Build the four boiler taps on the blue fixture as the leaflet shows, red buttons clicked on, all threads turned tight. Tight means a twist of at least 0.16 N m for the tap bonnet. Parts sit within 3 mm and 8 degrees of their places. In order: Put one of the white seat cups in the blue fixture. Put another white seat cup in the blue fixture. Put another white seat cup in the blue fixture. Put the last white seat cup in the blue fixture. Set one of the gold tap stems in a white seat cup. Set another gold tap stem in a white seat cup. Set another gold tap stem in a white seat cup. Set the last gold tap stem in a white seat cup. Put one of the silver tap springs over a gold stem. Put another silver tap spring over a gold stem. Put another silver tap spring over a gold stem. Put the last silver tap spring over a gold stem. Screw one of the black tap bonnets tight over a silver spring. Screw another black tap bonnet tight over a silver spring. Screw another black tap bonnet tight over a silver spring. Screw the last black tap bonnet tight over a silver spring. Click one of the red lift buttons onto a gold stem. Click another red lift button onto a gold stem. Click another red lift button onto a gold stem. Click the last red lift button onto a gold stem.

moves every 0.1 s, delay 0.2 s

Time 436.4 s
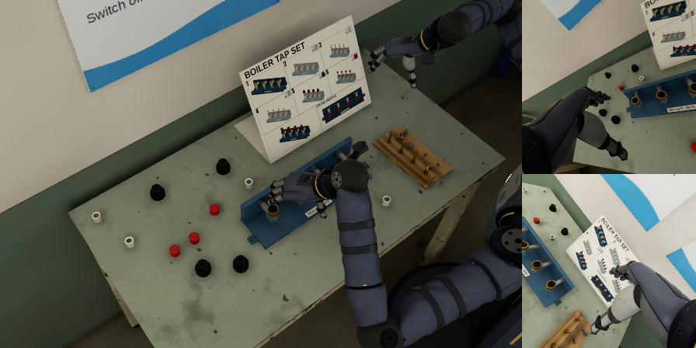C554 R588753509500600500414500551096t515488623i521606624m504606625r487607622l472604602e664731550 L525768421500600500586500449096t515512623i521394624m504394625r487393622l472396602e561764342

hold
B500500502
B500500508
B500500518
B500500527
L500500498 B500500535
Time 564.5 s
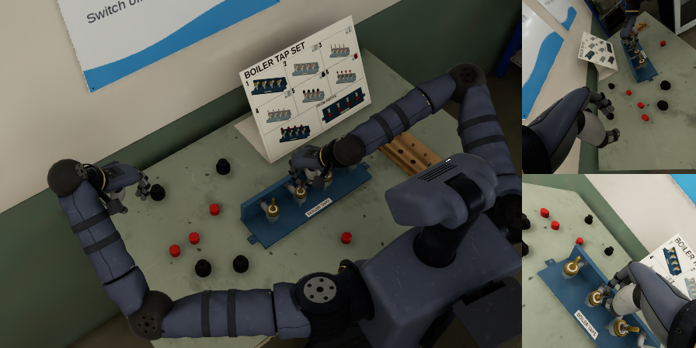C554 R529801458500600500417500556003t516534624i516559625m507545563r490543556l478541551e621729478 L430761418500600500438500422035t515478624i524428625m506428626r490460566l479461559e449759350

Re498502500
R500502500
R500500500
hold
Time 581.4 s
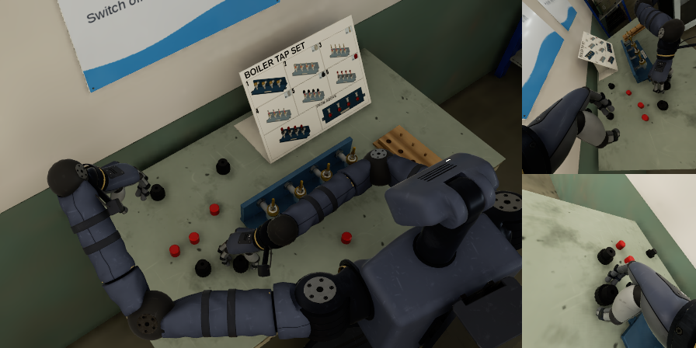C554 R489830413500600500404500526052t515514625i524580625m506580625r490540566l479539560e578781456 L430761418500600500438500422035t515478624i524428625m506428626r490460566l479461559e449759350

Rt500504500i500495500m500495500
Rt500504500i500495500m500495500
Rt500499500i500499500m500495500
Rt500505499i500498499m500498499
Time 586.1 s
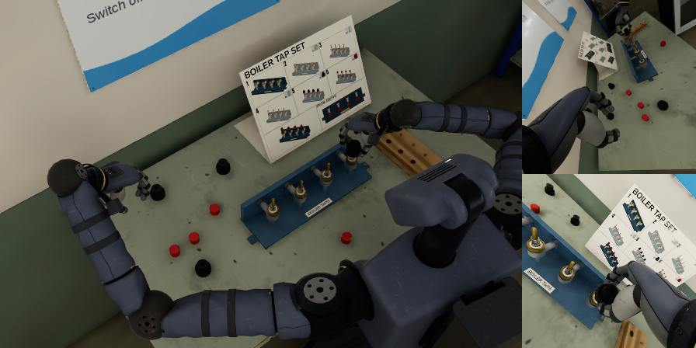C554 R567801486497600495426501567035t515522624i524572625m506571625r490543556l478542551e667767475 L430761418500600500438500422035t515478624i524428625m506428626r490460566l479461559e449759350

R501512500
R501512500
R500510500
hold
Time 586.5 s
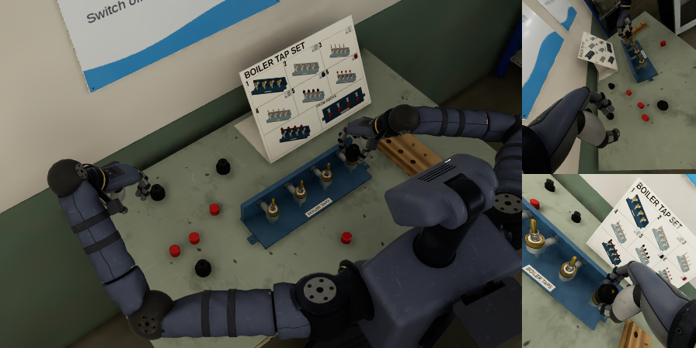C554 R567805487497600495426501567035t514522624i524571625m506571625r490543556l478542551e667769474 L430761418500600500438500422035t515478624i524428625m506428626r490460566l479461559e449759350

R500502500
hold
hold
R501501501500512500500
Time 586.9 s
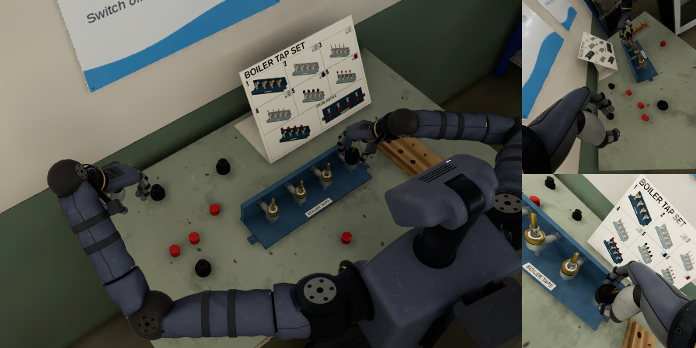C554 R567807486497600496426501567035t515521624i524571625m506571625r490543556l478542551e667770474 L430761417500600500438500422035t515478624i524428625m506428626r490460566l479461559e449759350

R501501501500525500500
R501501500500538500500
R501501500500548500500
R500501499500553500500e452494515
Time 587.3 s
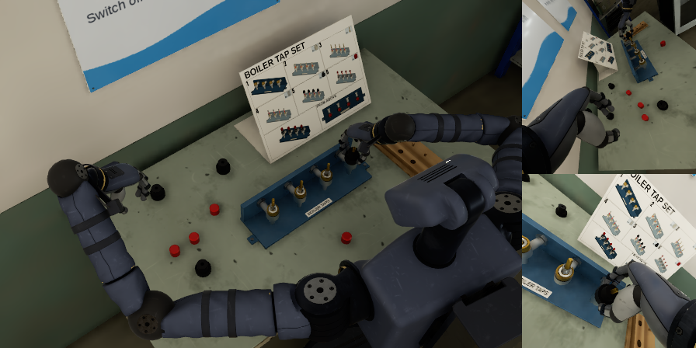C554 R567807486496600496444501583035t515521624i524571625m506571625r490543556l478542551e665770475 L430761417500600500438500422035t515478624i524428625m506428626r490460566l479461559e449759350

R500501499500554499500e447478515
R500501499500554499500e448465513
R500501499500554499500t504526493e451457509
R500501499500554499500e453452503 Le500501501
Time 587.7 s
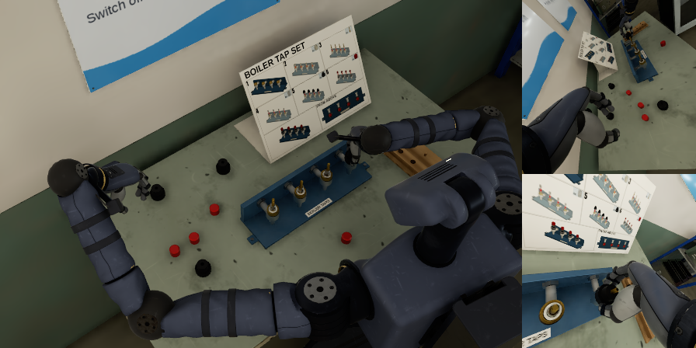C554 R567807486494600500517501598035t514522624i524571625m506571625r490543556l478542551e647768481 L430761418500600500438500422035t515478624i524428625m506428626r490460566l479461559e449759350

R500501499499554499500e456456498
R500501499499554499500e461461494
R500501500499554499500e467466492
R499501500500553500500e472467490
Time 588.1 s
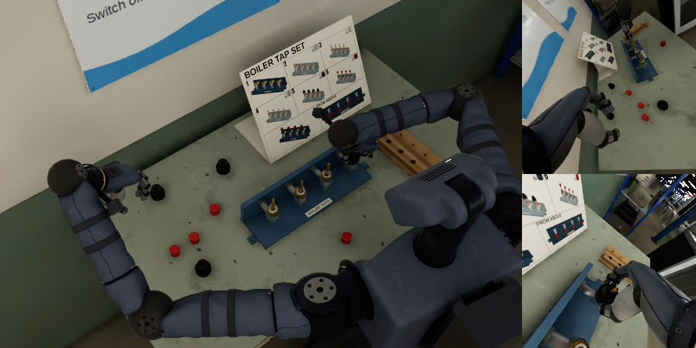C554 R567807486496600504582501557035t515522624i524572625m506571625r490543556l478542551e627749483 L430761417500600500438500422035t515478624i524428625m506428626r490460566l479461559e449759350

R499501500500553500500e480479492
R499500500500554500500
R499501500500554501500
R499501501500553501500
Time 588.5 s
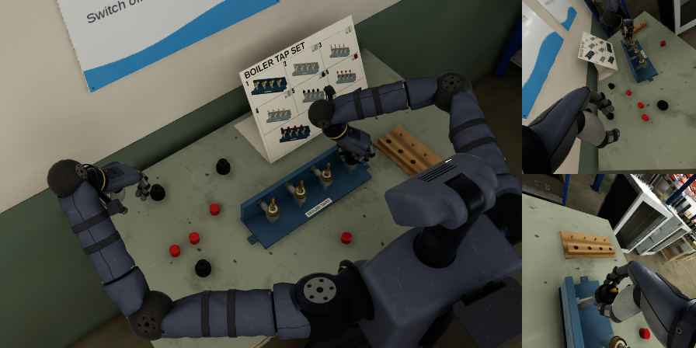C554 R567807486501600506596501472035t515522624i524572625m506571625r490543556l478542551e615737479 L430761417500600500438500422035t515478624i524428625m506428626r490460566l479461559e449759350

R500501501500553501500
R500501501500553501500e522505505
R499501501499553501500
R500501501499553501500
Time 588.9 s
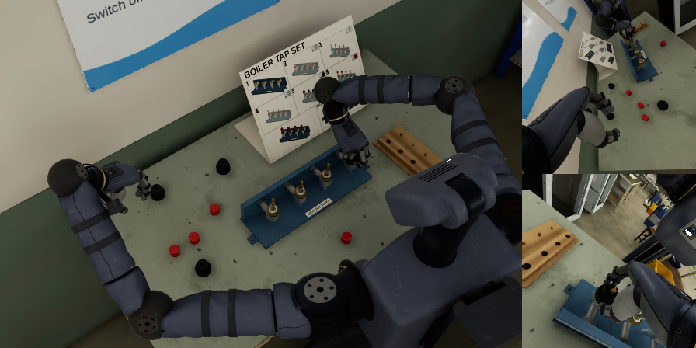C554 R567807486504600504556501417035t515522624i524572625m506571625r490543556l478542551e618741481 L430761417500600500438500422035t515478624i524428625m506428626r490460566l479461559e449759350

R500501501500553500500
R500501501500553500500
R500501501500554501500
R501501501500554501500e548490493
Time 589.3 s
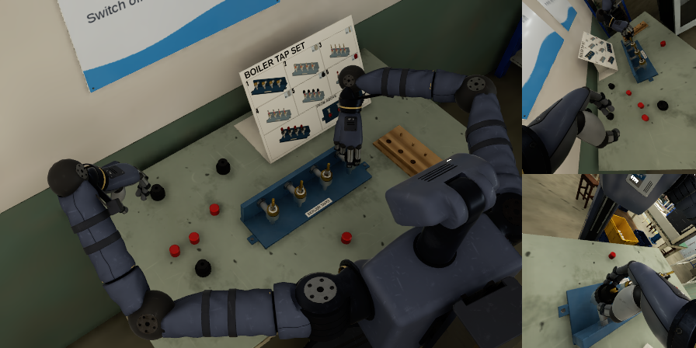C554 R567807486506600500481501402035t516522624i524572625m506571625r490543556l478542551e632742482 L430761418500600500438500422035t515478624i524428625m506428626r490460566l479461559e449759350

R501501501500551500500
R501501501500543500500
R500500501500532501500
R500500501500517501500
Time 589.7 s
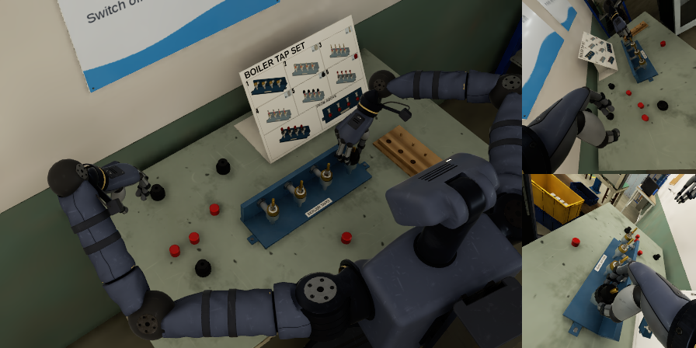C554 R567808486505600496418501442035t516522624i524572625m506571625r490543556l478542551e651738479 L430761417500600500438500422035t515478624i524428625m506428626r490460566l479461559e449759350

hold
R500501500501501500500t501525493
hold
R500500500500500500500
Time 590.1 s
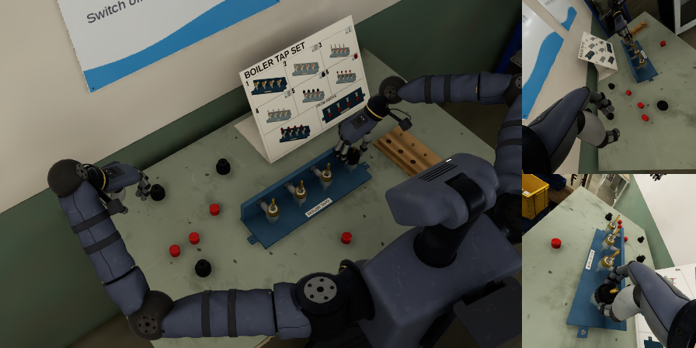C554 R567807486503600495408501461035t516522624i524572625m506571625r490543556l478542551e658735477 L430761417500600500438500422035t515478624i524428625m506428626r490460566l479461559e449759350

R500501501t501519496i499489498m500491498
R500501501500502500500t500507499i500496499m500497499
R500501501500503500500t500499500i500501500m500501500
R500501501500501500500t500498500i499502500m500502500
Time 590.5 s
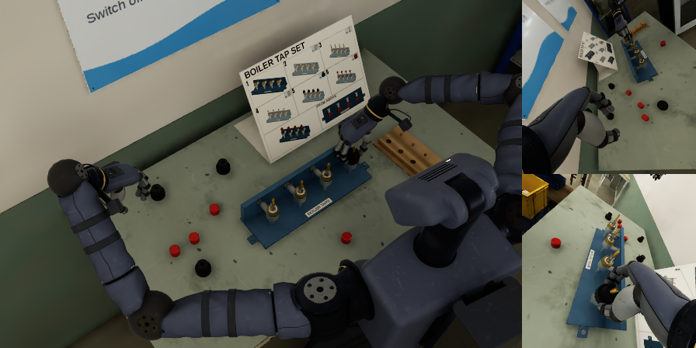C554 R567808486503600495407501462035t515521624i524572625m506571625r490543556l478542551e658735477 L430761417500600500438500422035t515478624i524428625m506428626r490460566l479461559e449759350

R500501501500497500500t500497500i499503500m500503500
R500500500500491500500t500496500i500504500m500504500
R500500500500486500500t500494500i500507500m500507500r500498503l501498503
R500500499501478500500i500505500m500505500r500499503l500499503
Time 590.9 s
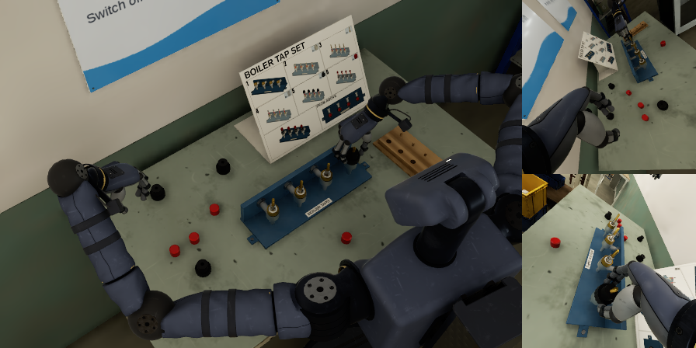C554 R567808487503600495408501461041t515518624i524575625m506574625r490543556l478542551e658735477 L430761418500600500438500422035t515478624i524428625m506428626r490460566l479461559e449759350

R500500499501468501500t500497500r500498506l500499504
R500500499501458501500r500499504l500499502
R500500500500451501500l501498504
R499500500500448501500t500501500r500500502
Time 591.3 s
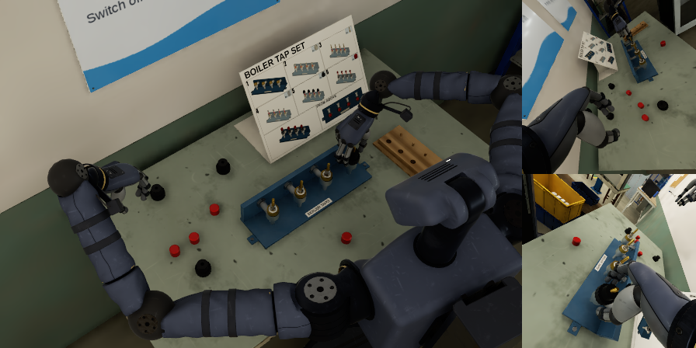C554 R567808486503600498430501429052t515513624i524580625m506580625r490541561l478541555e652739479 L430761417500600500438500422035t515478624i524428625m506428626r490460566l479461559e449759350

R500500499500447501500r500500502l501499503
R500499499500446501500r500500502e456500500
R500499500500446501500r500500502l500500502
R500500500500447501500r500500502
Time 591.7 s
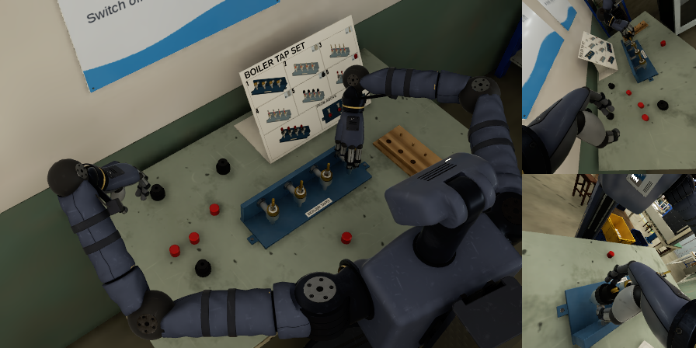C554 R567808486501600500498500400051t515514624i524580625m506580625r490541564l479539558e635743482 L430761418500600500438500422035t515478624i524428625m506428626r490460566l479461559e449759350

R500500500500447500500e469488493
R501500500501447500500e472481492
R500499500501447500500e477475490
R501499500501447499500
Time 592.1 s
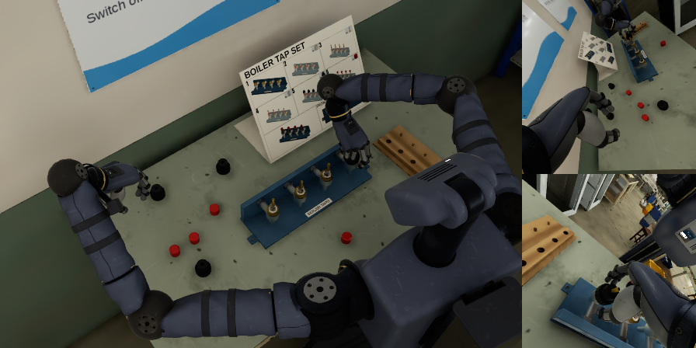C554 R567808486499600499570500428051t515514624i524580625m506580625r490541566l478539560e620741481 L430761418500600500438500422035t515478624i524428625m506428626r490460566l479461559e449759350

R501499500501447499500e492480493
R501500500500447500500
R500500500500447500500
R500500500500447500500
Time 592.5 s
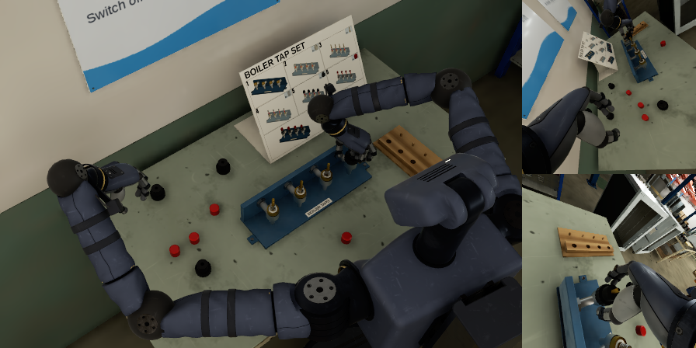C554 R567807486500600500600500498051t515514624i524580625m506580625r490541566l478539560e614732478 L430761418500600500438500422035t515478624i524428625m506428626r490460566l479461559e449759350

R500499500500447500500
R501500500500447500500
R501500500500447500500
R500500500500447500500
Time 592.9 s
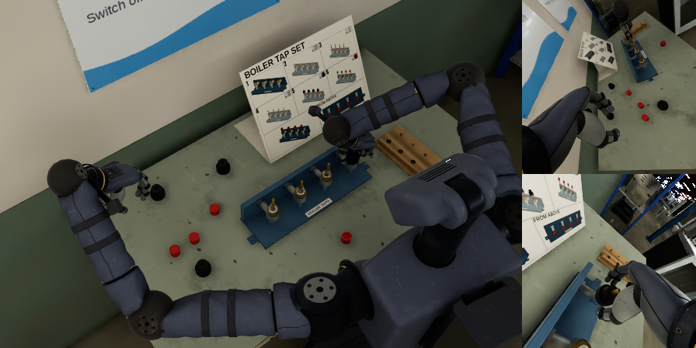C554 R567807486500600500571500570051t515514624i524580625m506580625r490541566l478539560e619727477 L430761418500600500438500422035t515478624i524428625m506428626r490460566l479461559e449759350

R500500500500448500500
R501500500500448500500
R501499500500449501500
R501499500500457501500
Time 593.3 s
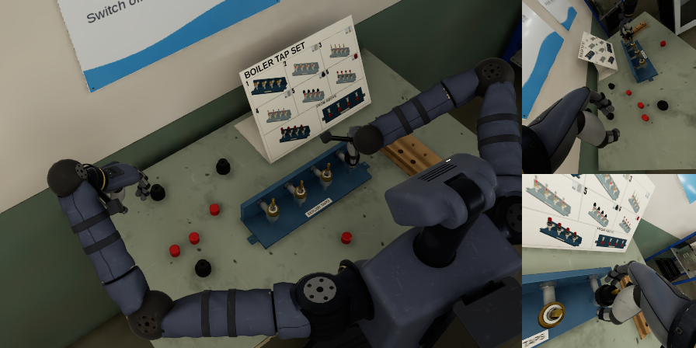C554 R567808486501600499501501600051t515514624i524580625m506580625r490541566l478539560e635724477 L430761418500600500438500422035t515478624i524428625m506428626r490460566l479461559e449759350

R500500500501468501500e531504495
R500500501500483501500
hold
R500500501500500500500
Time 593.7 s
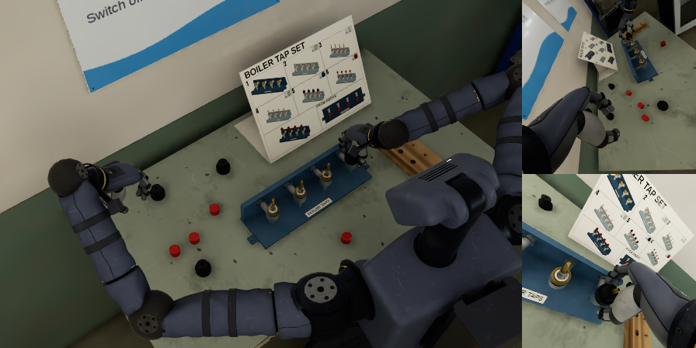C554 R567808486500600501447500585051t515514624i524580625m506580625r490541566l478539560e653726475 L430761418500600500438500422035t515478624i524428625m506428626r490460566l479461559e449759350

hold
R500500500500500500500t500504500i500496500m500496500
R500500500500497500500t500505500i500495500m500495500
R500500500500495500500t500505500i500495500m500495500e507506500
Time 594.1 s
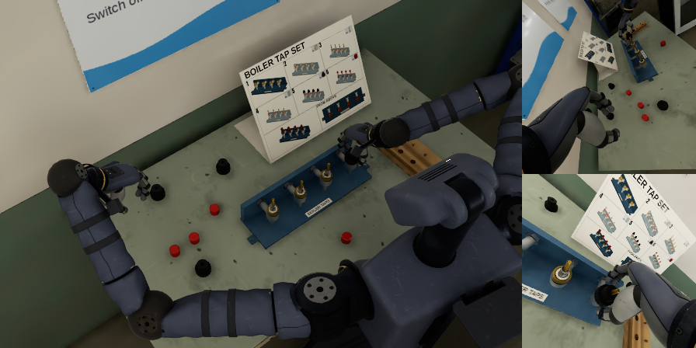C554 R567807486500600501446500584051t515514624i524580625m506580625r490541566l478539560e654726475 L430761418500600500438500422035t515478624i524428625m506428626r490460566l479461559e449759350

R501500500500494500500t500504500i500495500m500495500e510511501
R501500500499496500500t500504500i500495500m500495500
R500500500500499500500t500499500i500495500m500495500
R500500500500504500500t500501500i500499500m500499500
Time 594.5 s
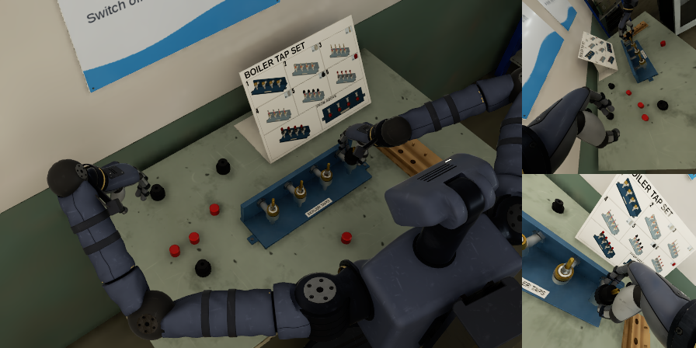C554 R567807486500600500440500580040t515519625i524574625m506573625r490541566l478539560e657728475 L430761418500600500438500422035t515478624i524428625m506428626r490460566l479461559e449759350

R500500500500510500500t500511498i499496499m500496499r500500499l501500499
R500501499500517500500t501522495i499492498m500492497r500500497l501500497
R500501500500527500500t503527493i498488497m500488496
R500500500500537500500r500500497
